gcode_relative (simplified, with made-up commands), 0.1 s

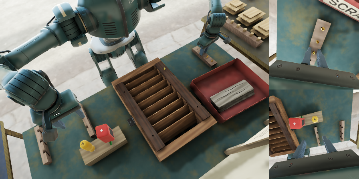R 446 -360 277, -1 0 -100, 0 -100 0, 56. L 341 380 36, 0 0 -100, 8 -100 0, 20. Base. Camera 708 -236 743, -46 19 -87, 51 86 -8

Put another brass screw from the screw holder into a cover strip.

T2 G91 G1 X0.0 Y0.0 Z0.0 A0.0 B0.0 C0.0 S0.0
